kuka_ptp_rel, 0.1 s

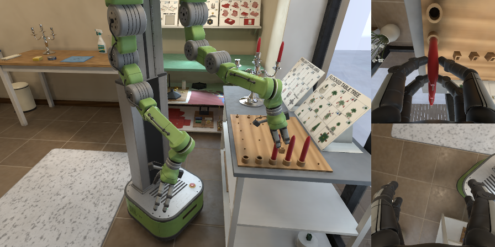R joints 8 -26 50 52 126 103 5, 340 -329 677, -20 -34 -92, -75 66 -8, 126, tips 18 -74 147, 18 74 147, -18 74 147, -18 -74 147. L joints -17 12 56 22 11 -93 -8, 642 103 844, 28 20 -94, -58 81 0, 16, tips 19 15 147, 18 -16 147, -18 -6 143, -18 7 143. Torso joints 724. Base. Camera 850 -750 1379, -57 66 -49, 76 65 -1

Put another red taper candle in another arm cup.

L: PTP_REL {A1 0.21, A2 -0.61, A3 2.38, A4 0.23, A5 1.20, A6 -2.46, A7 0.30}
L: GRIP(0.7)
